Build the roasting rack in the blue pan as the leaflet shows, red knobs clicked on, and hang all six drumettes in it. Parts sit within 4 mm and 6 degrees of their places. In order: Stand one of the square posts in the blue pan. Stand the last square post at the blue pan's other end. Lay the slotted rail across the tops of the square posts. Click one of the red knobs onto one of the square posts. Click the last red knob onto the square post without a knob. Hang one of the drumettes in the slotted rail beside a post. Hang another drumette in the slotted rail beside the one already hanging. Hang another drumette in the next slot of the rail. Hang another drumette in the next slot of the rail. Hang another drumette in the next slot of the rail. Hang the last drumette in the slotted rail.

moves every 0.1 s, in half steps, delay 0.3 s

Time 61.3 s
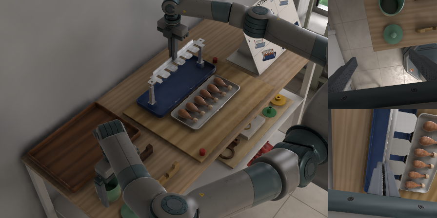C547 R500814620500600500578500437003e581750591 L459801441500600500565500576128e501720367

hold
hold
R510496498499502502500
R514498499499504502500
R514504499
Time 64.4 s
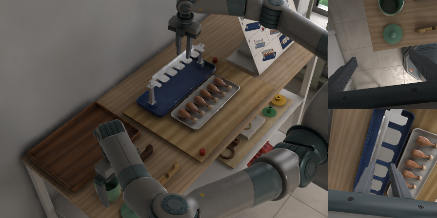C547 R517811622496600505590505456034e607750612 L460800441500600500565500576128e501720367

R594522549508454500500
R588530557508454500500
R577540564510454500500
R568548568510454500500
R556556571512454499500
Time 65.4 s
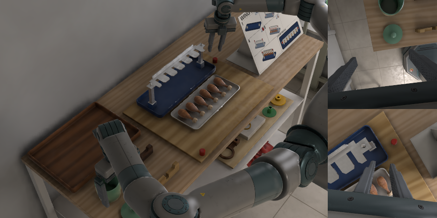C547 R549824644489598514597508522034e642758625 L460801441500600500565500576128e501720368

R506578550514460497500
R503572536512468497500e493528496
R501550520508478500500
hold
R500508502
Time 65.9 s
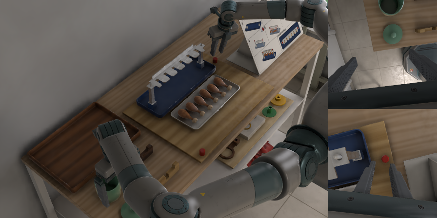C547 R552841657486597519586502551034e643765625 L459801442500600500565500576128e501721368

hold
hold
hold
hold
hold
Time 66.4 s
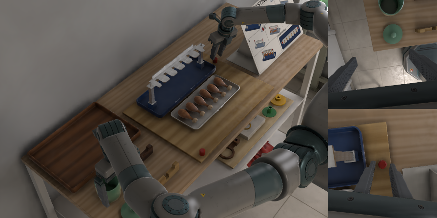C547 R551846659485597521582500557034e644766624 L460800441500600500565500576128e501721368

R501498498
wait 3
R500516502
R499532506
R500542508
R499536506502500500500
R500524502
hold
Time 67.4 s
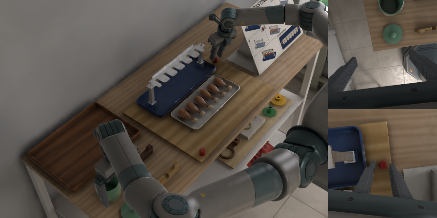C547 R551849660485597521582501557034e642769624 L460800441500600500565500576128e501721368

hold
hold
R502498500500500500465
hold
R502498500
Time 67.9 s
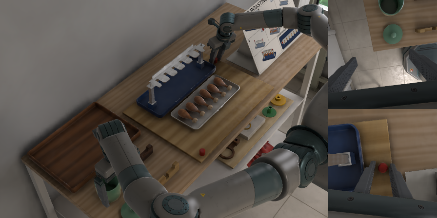C547 R551853660485597522582500557034e641770624 L460801441500600500565500576128e501721367

hold
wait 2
R502470500
R502440500
R497406497
R490388492498498500500
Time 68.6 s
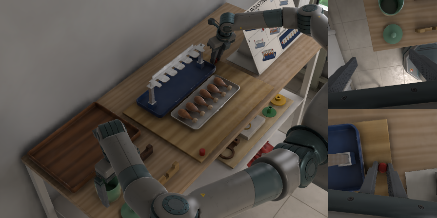C547 R551853660485597521582500557021e641770624 L459801441500600500565500576128e501721368

R478378487498488500500
R471378482500478498500
R459382475500470498500
R450386471500466500500
R440400465500464500500
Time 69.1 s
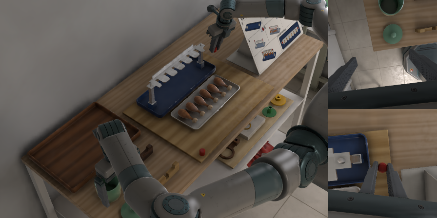C547 R548831659484597520579500561021e641760625 L460800441500600500565500576128e501721368

R435420462500466500500
R442460465500472500500e445478484
R457496473500478502500
R476512485
R492510494
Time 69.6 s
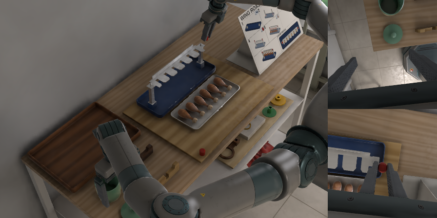C547 R535812652480597516562500578021e632751623 L460801441500600500565500576128e501721368

hold
hold
hold
R502498500
R502502501
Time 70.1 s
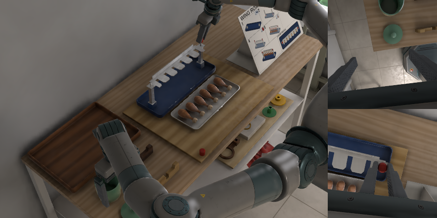C547 R532814650478596515557500582021e630752622 L460800441500600500565500576128e501721367

R505508503
R507516502
R507520502
R506524501
R504526501
R502526500
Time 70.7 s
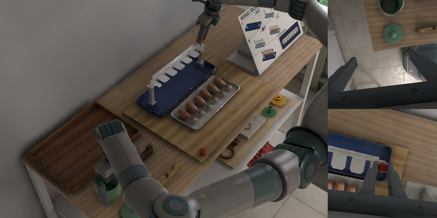C547 R532816650479597515558500582021e631753622 L459801441500600500565500576128e501721367

R500522500
R500518500
R502522501
R502524501500500498500
R502524501
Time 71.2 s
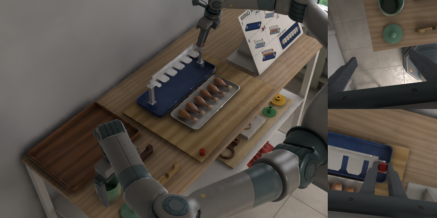C547 R532820651478596515558500582021e631755622 L460800441500600500565500576128e501721367

R502526501
hold
R502528501
hold
R502522501
R504512501
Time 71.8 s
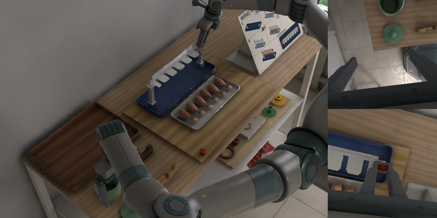C547 R532820651478596516558500582021e630756622 L460800441500600500565500576128e501721368

R506504501
R506496499
R506494499
hold
hold
hold
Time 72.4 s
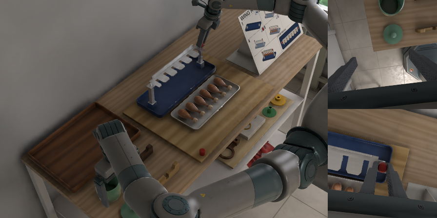C547 R532820651479597515558500582021e630755622 L459801442500600500565500576128e501721368

hold
R504494499500500500513
hold
hold
hold
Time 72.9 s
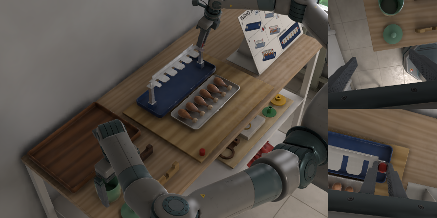C547 R532820651479596515558500582035e631755622 L459800441500600500565500576128e501722367

hold
hold
R505482495500498500500
R507454486500494498500
R509440459500484498500
R507448420499472496500
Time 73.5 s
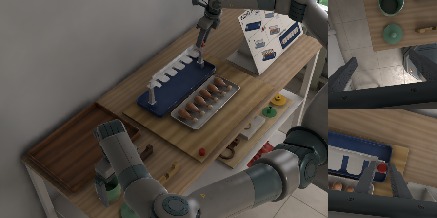C547 R533819651479597515558500582034e631755622 L459801441500600500565500576128e501721367

R505470386499462494500
R503488368499458494500
R502506362497458495500
R499516360497456495500
R499524358497456495500e476510493
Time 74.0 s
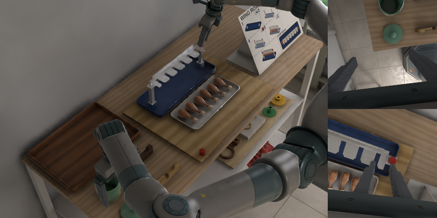C547 R533811637479597512543498590034e633750623 L460800441500600500565500576128e501721367

R499526358497456495500e473508492
R499528360497456497500
R500530362497456497500
R500532362496456499500
R500534362496456499500
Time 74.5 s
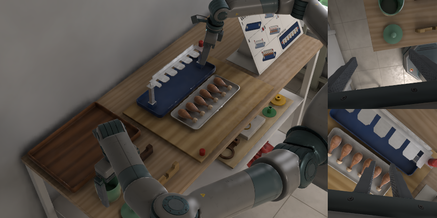C547 R532814608480598504513498599034e629752622 L459800441500600500565500576128e501721368

R500536362496456499500
R498536363496456501500
R498538365496456501500
R498538365496456501500
R498538365497456503500e434526465
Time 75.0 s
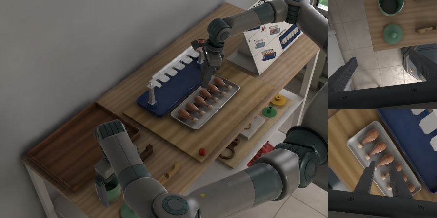C547 R532822579481598497481500598034e620757618 L459801441500600500565500576128e501721368

R498540365497456503500
R498540365497456505500
R499544367497458505500
R497546369497458505500
R496548373495458505500
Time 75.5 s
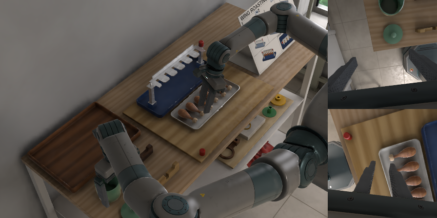C547 R530830550482598489451501587034e606763611 L459801441500600500565500576128e501721368

R496548390495462505500
R498548416497470505500
R499538445497480505500
hold
hold
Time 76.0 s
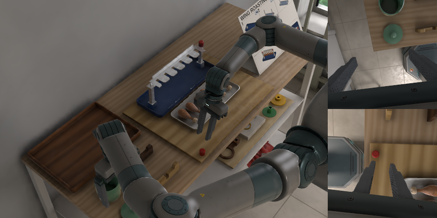C547 R529841525484597482428501569034e594771601 L459801441500600500565500576128e501721368

R503502497
R504500499500500500500
hold
R502502500
R500518500
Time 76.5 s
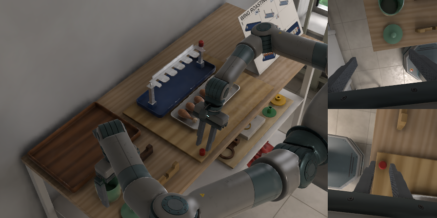C547 R529845520483597480423500564034e593774599 L460800441500600500565500576128e501721368

R498536500
R498546500
R498542499
R500528498
hold
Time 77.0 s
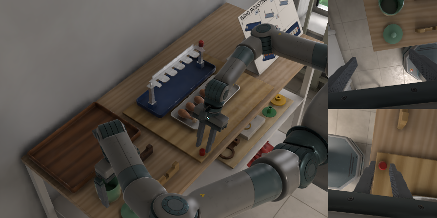C547 R529849519484597480423500564034e593777599 L459801441500600500565500576128e501721368

hold
hold
hold
hold
R502498500500500500465
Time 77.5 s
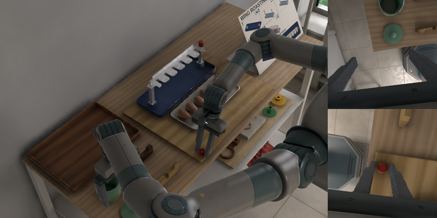C547 R528853519484597480423500564034e593780598 L459801441500600500565500576128e501721368

hold
hold
hold
R504498501
hold
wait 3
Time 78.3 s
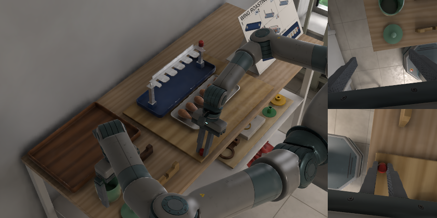C547 R528853519484597480423500564022e593780598 L459801441500600500565500576128e501721368

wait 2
R495472512500506500500
R483446525500512500500e496460509
R463428550502520500500
R447424572502526500500
R433426588502532500500
R428430595502534500500
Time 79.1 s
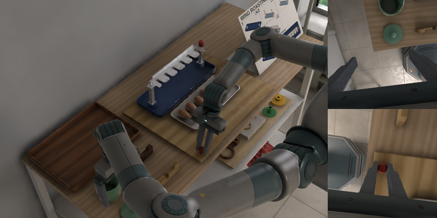C547 R526848522483597481426500567022e593775599 L459801441500600500565500576128e501721368

R425432598502534500500
R425436600502534500500
R423436601500534500500
R423438601502536501500
R423438601500536502500
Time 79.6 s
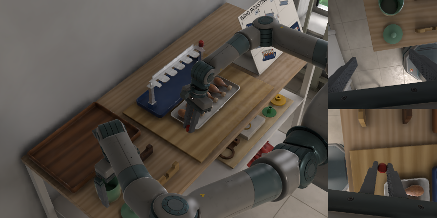C547 R512834540480597486443500582022e593765601 L459801441500600500565500576128e501721368

R423440601502534501500
R423442601500534502500
R422444601501534504500
R423450601501534504500
R427456598501532504500
